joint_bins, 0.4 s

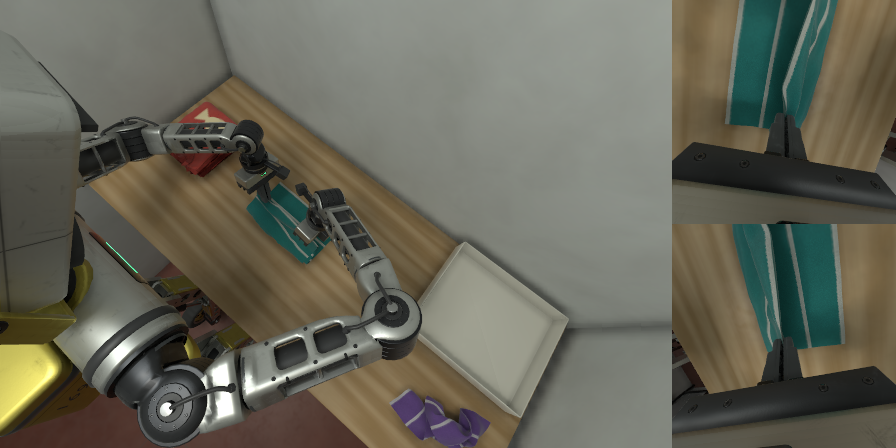R joints 93 35 -116 99 -77 64 -29, 402 -124 859, -17 14 -98, 98 -4 -18, 2. L joints 50 23 -58 94 -112 97 -32, 411 46 858, -15 -23 -96, -99 4 15, 2. Torso joints 423. Base. Camera 216 -298 1653, 31 17 -94, 64 -77 8

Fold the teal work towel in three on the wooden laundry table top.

108 109 135 72 156 148 89 8 136 109 126 70 140 130 100 9 128 128 128 128
